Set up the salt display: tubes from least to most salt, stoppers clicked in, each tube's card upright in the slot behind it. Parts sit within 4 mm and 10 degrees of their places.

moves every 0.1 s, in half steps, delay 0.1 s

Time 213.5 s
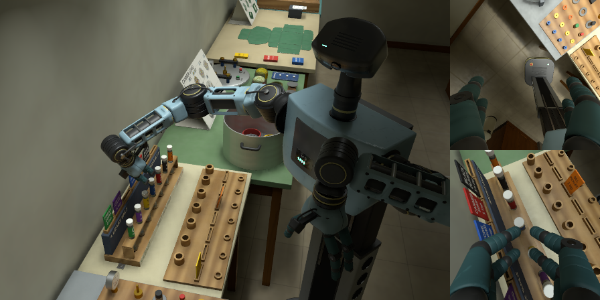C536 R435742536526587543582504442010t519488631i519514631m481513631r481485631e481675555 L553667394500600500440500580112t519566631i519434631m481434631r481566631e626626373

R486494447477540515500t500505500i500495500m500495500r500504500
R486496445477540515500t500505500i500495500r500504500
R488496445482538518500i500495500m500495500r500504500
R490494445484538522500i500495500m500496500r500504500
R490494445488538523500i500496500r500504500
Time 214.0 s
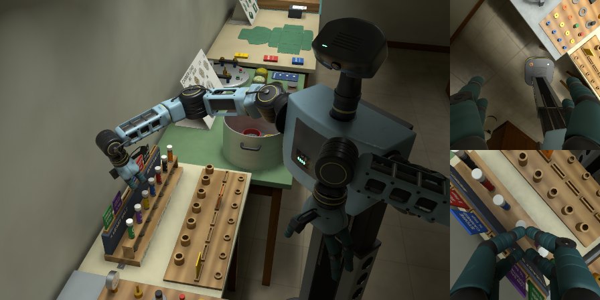C536 R431742524525594521562501421000t519494631i519508631m481507631r481491631e481675554 L553666394500600500440500580112t519566631i519434631m481434631r481566631e626626373

R490494443489538525500i500498499m500499500r500501500
R490494443491538525500t500505498i500493497m500494498r500505498
R488494443491540525500
R488494443491540525500t500505498
R490496445491538525500
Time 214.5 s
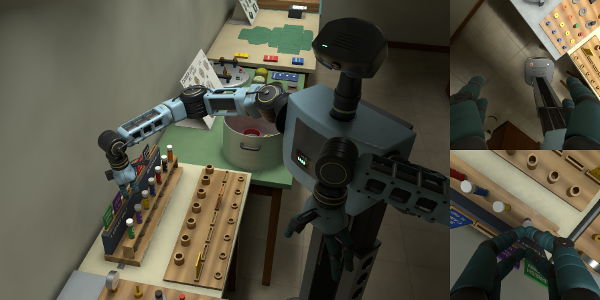C536 R428741512512599509537504407000t519495631i519507632m481505631r481492631e481676554 L553666394500600500440500580112t519566631i519434631m481434631r481566631e626626373

R490498449491538525500
R493502454488538523500t500504498i500494497
R493512456490534521500
R494524458492528519500
R494540466495518513500
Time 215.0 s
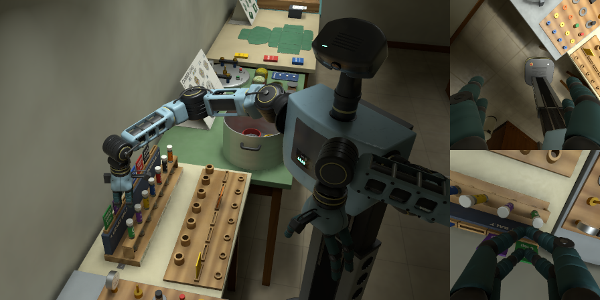C536 R425741501496600501509502400000t519495631i519507631m481505631r481492631e481677554 L553667394500600500440500580112t519566631i519434631m481434631r481566631e626626373

R498548478497510506500i500495498
R499538490t500503499m500496498r500504498
hold
hold
R502500502t500503498
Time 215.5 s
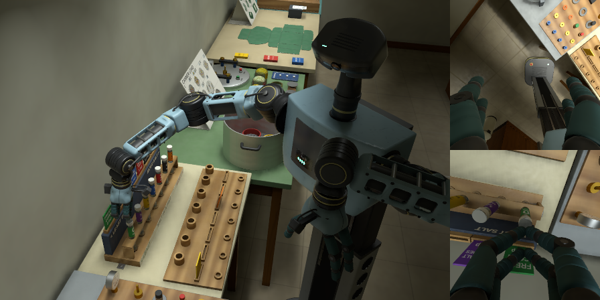C536 R424749496491600500501500400000t519495631i519507631m481505631r481492631e481680551 L553667393500600500440500580112t519566631i519434631m481434631r481566631e626626373

hold
hold
R502508500i500496497
R502520500t500502499m500496498
R502528502i500496498
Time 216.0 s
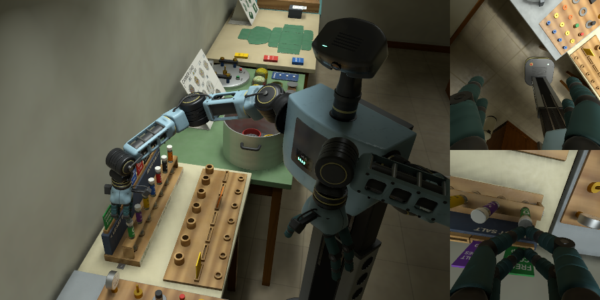C536 R424750496491600500501500400000t519495631i519507631m481505631r481492631e481680551 L553667393500600500440500580112t519566631i519434631m481434631r481566631e626626373

R500530504
R499534506t500504499i500493498m500494497r500506498
R497542506t500507497i500489495m500489494r500511495
Rt500508497i500487495m500488494r500512494
R497538506t500508497m500488494r500512494
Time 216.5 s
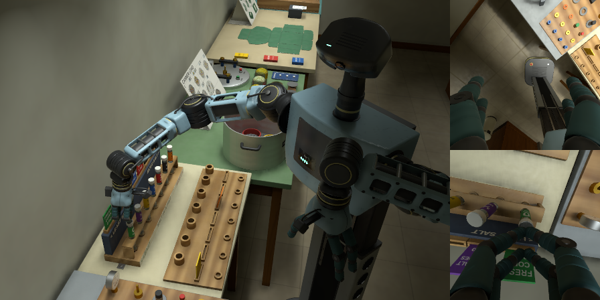C536 R424753496491600499501499400000t519496629i519507629m481504631r481493631e481682549 L555666393500600500440500580112t519566631i519434631m481434631r481566631e626626372

R498520504
R500502504
R503480514i500487495
R508462533t500509497i500486495m500488494
R515460569
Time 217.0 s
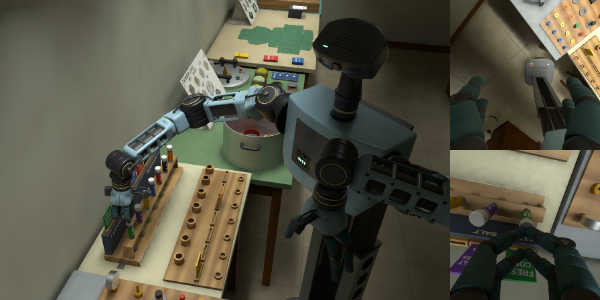C536 R423751498491600500501500400000t519496630i519507631m481504631r481493630e481680552 L553667393500600500440500580112t519566631i519434631m481434631r481566631e626627373

R524472596
R524500590t500509496
R515524565
R506538536
R500542514
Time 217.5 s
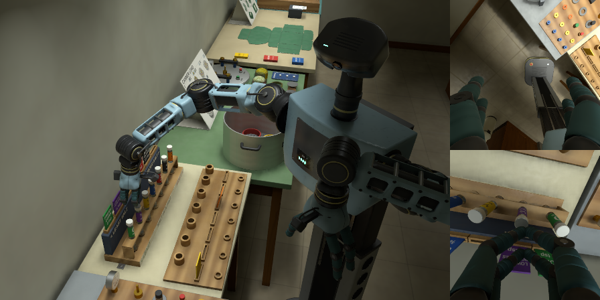C536 R427750513490600499501500400000t519496631i519507631m481504631r481493630e486675563 L554666394500600500440500580112t519566631i519434631m481434631r481566631e626626373

R497540506t500506497i500490495m500492496r500508496
R498540504t500505499i500492497m500494498r500506498
R499542506t500508497i500487495m500489495r500511495
R497538506t500509497i500486494m500488494r500512494
R498522504
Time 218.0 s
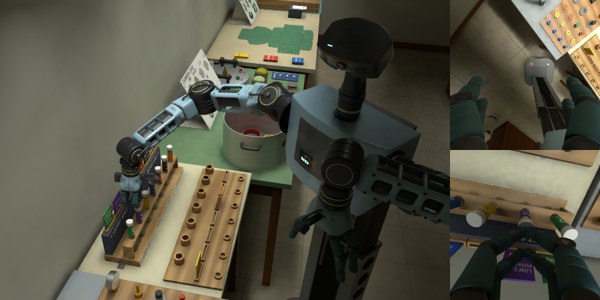C536 R427752514491600499501499400000t519496630i519507630m481504631r481493631e486676563 L555667393499600500440500580112t519566631i519434631m481434631r481566631e626626372

R502504504
R505482513m500488494
R510464533
R515460569t500508496
R524472596
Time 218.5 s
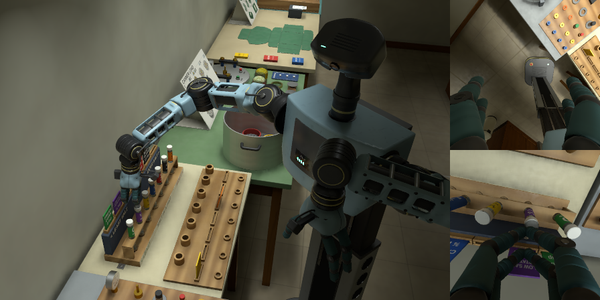C536 R427750517491600500501500400000t519496631i519507631m481504631r481493630e487674565 L553667393500600500440500580112t519566631i519434631m481434631r481566631e626627373

R524500590500500502500
R515524565
R506538534
R500542514
R496540504t500506497i500489495m500492496r500508496
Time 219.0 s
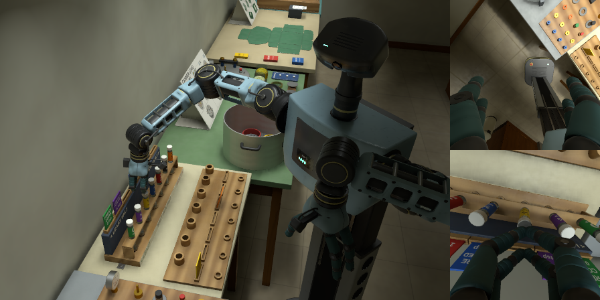C536 R430752532490600499501500400000t519496631i519507631m481504631r481493630e492667573 L553666394500600500440500580112t519566631i519434631m481434631r481566631e626626373

R500542504t500504498i500491497m500494497r500506498
R499542506t500507497i500487495m500489495r500511495
R497538506t500508497i500486495m500488494r500512495
R498522504r500512494
R502502504m500488494
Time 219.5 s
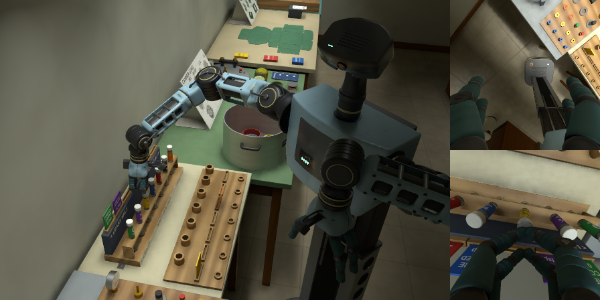C536 R430752531491600499501499400000t519496630i519507630m481504631r481493631e491668572 L555667393500600500440500580112t519566631i519434631m481434631r481566631e626626372

R506482515r500512494
R510464535i500486494
R517462569
R524472594
R524500588
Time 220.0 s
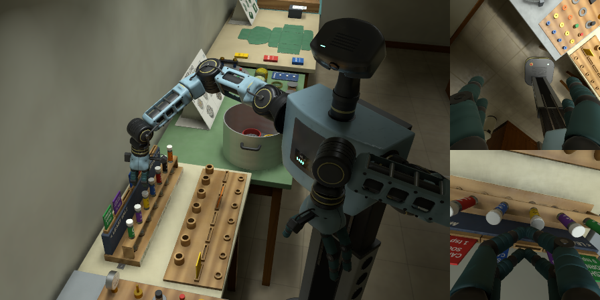C536 R431748539490600500501500400000t519496631i519507631m481504631r481493630e495662576 L553666394500600500440500580112t519566631i519434631m481434631r481566631e626627373

R515522565
R506536534
R500542514
R496540504t500506497i500489495m500492496r500508496
R498540504t500505498i500492497m500494497r500506498
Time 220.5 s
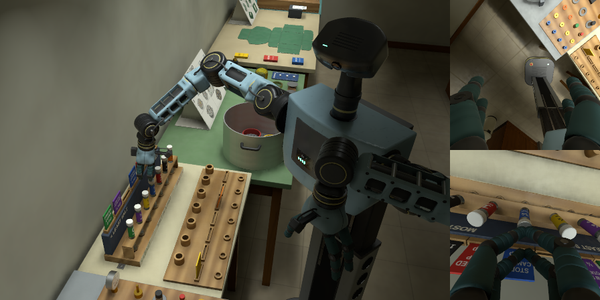C536 R434752549490600499501499400000t519496631i519507631m481504631r481493630e498658579 L553666393500600500440500580112t519566631i519434631m481434631r481566631e626626373

R498542504t500508497i500487495m500489495r500511495
R496538504i500486494m500487493r500512494
R496524504t500509497m500487494
R498506504m500488494
R500488502
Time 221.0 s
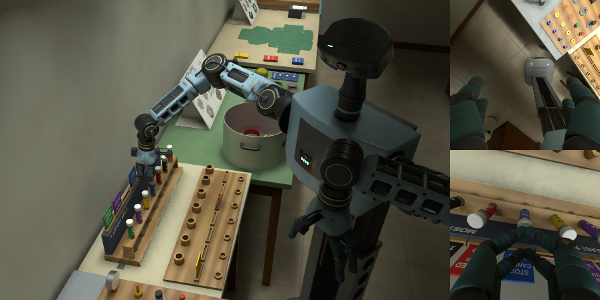C536 R434752549492600500501500400000t519496630i519507630m481504631r481493630e497659578 L554667393500600500440500580112t519566631i519434631m481434631r481566631e625626373

R502472500
R504470500
hold
hold
hold
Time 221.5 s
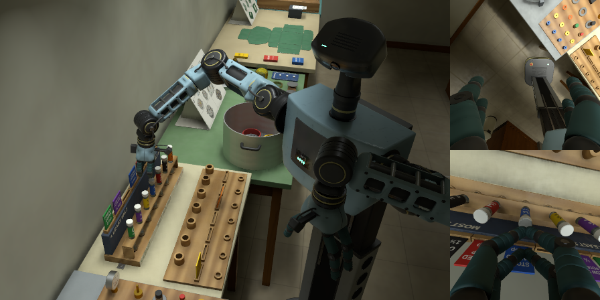C536 R434749549490600500501500400000t519496631i519507631m481504631r481493630e498656580 L553666394500600500440500580112t519566631i519434631m481434631r481566631e626626373

hold
hold
hold
R506498519t500503499i500493498m500496498r500504499
R512496541t500502499i500494498r500503499
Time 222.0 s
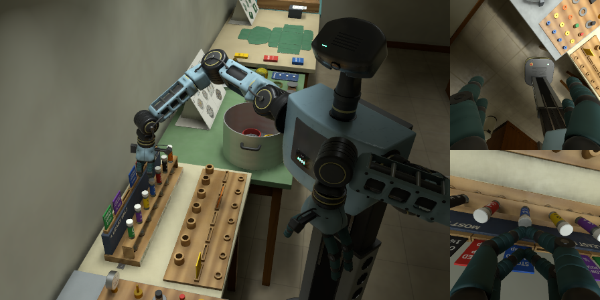C536 R434749550490600500501500400000t519496631i519507631m481505631r481493631e499655580 L553666394500600500440500580112t519566631i519434631m481434631r481566631e626626373

R518496572m500497498
R520496592i500494497
R519508584
R514520559r500503498
R507532531t500502498
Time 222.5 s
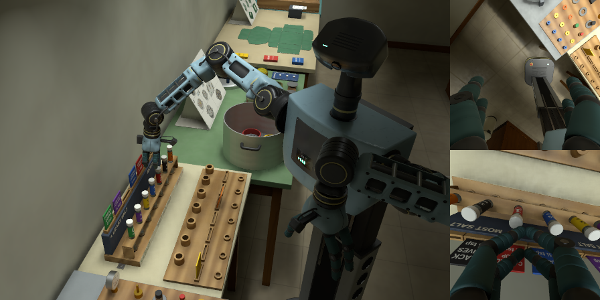C536 R437750565490600499501499400000t519495631i519507631m481505631r481493631e502650582 L554666394500600500440500580112t519566631i519434631m481434631r481566631e626626373

R502536514i500495497
R499538506
R498542502t500504499i500493498m500494498r500506498
R496542502t500507497i500488495m500489495r500511495
R496538502t499508497i500486495m500488494r500512494
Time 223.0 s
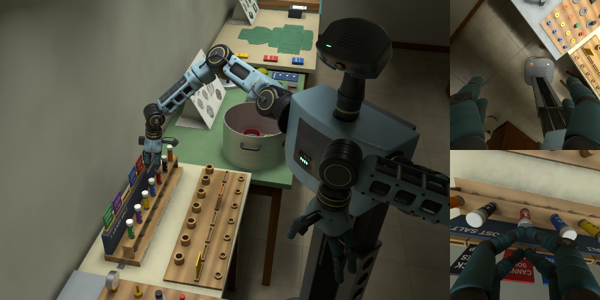C536 R437752566491600500501500400000t519495630i519508630m481505630r481493630e501653581 L555667392499600500440499580112t519566631i519434631m481434631r481566631e626626372

R498522504
R501500506t499508498m500488494
R504480518e521474512
R508462533t500509497i500486495r500512495e528468515
R515460567
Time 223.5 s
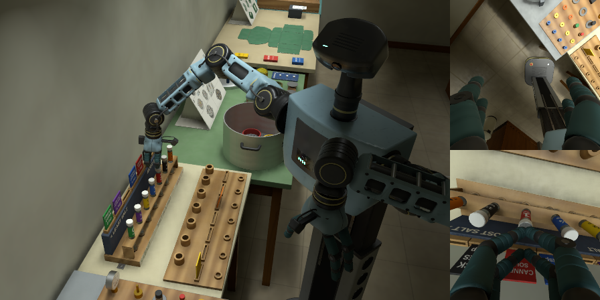C536 R437752568491600500501500400000t518496630i519507631m481504630r481493630e502651582 L553667394500600500440500580112t519566631i519434631m481434631r481566631e625626373

R524474592
R524500588
R515522563
R506536534
R500542514
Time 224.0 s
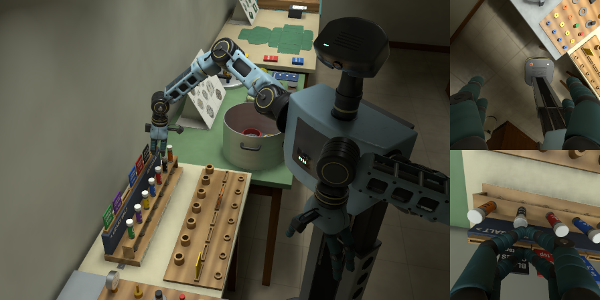C536 R441750583490600499501499400000t519496631i519507631m481504630r481493630e506647584 L554666394500600500440500580112t519566631i519434631m481434631r481566631e626626372

R499540506t500506498i500490496m500492497r500508497
R500540502t500505499i500492497m500494498r500506498
R498542502t500508497i500487495m500489495r500511495
R496540504t500509496i500486494m500487494r500512494
R498524504
